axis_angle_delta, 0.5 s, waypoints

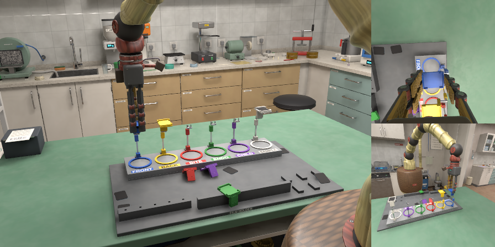R 760 121 171, 5 0 -100, 98 -21 5, 47. Base. Camera -114 394 483, 84 -42 -34, -46 -89 -3

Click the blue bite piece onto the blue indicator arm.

position: 0.1 -0.1 -0.8; rotation: 0.09 0.99 0.07 0.7; gripper: 3.7
base: 0.0 0.0 0.0
